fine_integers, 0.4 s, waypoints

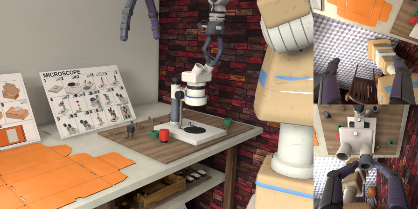R 353 -269 335, 6 -3 -100, -35 -94 1, 31, tips 0 -24 146, 0 24 146. L 351 291 438, 0 0 -100, 0 -100 0, 126, tips 0 75 146, 0 -74 147. Base. Camera -30 933 452, 45 -86 -24, -88 -47 1
35325,-26935,33469,30701,-5596,1048,3070,0,-2361,14569,0,2369,14626,35061,29059,43797,-31409,0,20,12610,0,7456,14602,0,-7406,14655,0,0,0

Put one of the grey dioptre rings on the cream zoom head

35723,-27122,32686,30715,-5593,1076,1585,0,-702,13987,0,6,13760,35034,29066,43802,-31409,1,34,12610,0,7457,14601,0,-7406,14654,-7,6,0
